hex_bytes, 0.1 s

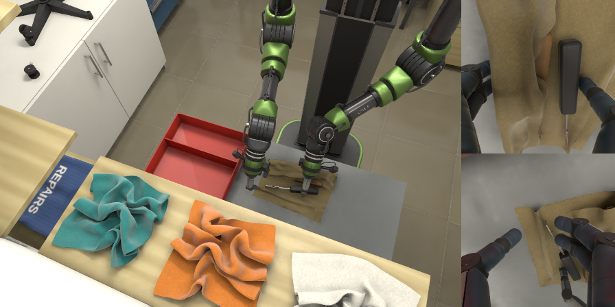R 13 1108 498, 10 99 -4, 50 -1 86, 38, tips 0 -28 146, 12 27 147, -12 27 147. L 189 1159 516, 0 100 -1, -33 -1 -94, 96, tips 0 58 145, 12 -56 147, -12 -55 147. Base. Camera 1183, -7 88 48, 100 8 0

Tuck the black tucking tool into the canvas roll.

800800800800800800B288008008008008008008008008008017F48038008008004F38007F180080080F800800812800800800800
